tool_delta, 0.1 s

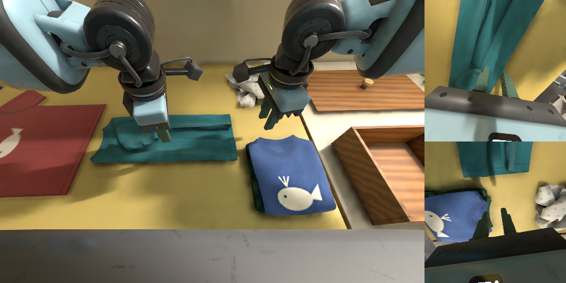R 136 309 258, 0 100 2, -21 -2 98, 26. L -110 304 218, -1 100 -1, 21 -1 -98, 27. Base. Head 0 58. Camera 394, 0 85 53, 100 0 0

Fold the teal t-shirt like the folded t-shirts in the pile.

R504490497498500488502 L507485497500499488502
